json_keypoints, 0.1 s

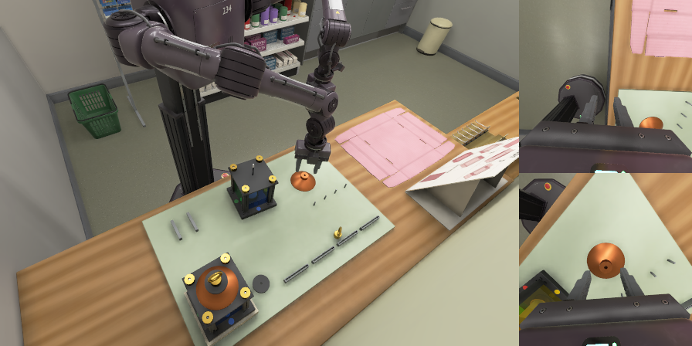R 486 63 86, 0 0 -100, 82 57 0, 54. L 356 296 161, 0 0 -100, 94 -34 0, 29. Base. Camera 712 -542 818, -36 51 -78, 77 64 6
{"right": {"points": [486.9, 62.7, 206.3, 456.0, 42.1, 86.4, 516.8, 84.0, 86.2]}, "left": {"points": [356.2, 296.2, 281.0, 379.5, 288.0, 161.0, 333.0, 304.8, 161.0]}, "base": [0.0, 0.0, 0.000]}

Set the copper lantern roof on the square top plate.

{"right": {"points": [486.2, 63.4, 203.6, 455.8, 42.8, 83.5, 516.7, 84.3, 83.6]}, "left": {"points": [356.1, 297.0, 280.9, 379.4, 288.6, 160.9, 332.9, 305.4, 160.9]}, "base": [0.0, 0.0, 0.001]}
